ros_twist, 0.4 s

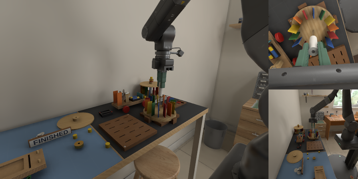R 492 -143 964, 0 0 -100, -94 33 0, 18. Base. Camera 93 339 1117, 75 -60 -28, -63 -78 0

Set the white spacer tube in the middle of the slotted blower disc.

twist: {linear: {x: -0.002, y: 0.001, z: -0.020}, angular: {x: 0.00, y: 0.00, z: 0.00}}
gripper: {position: 0.000}
cmd_vel: {linear: {x: 0.000, y: 0.000}, angular: {z: 0.000}}
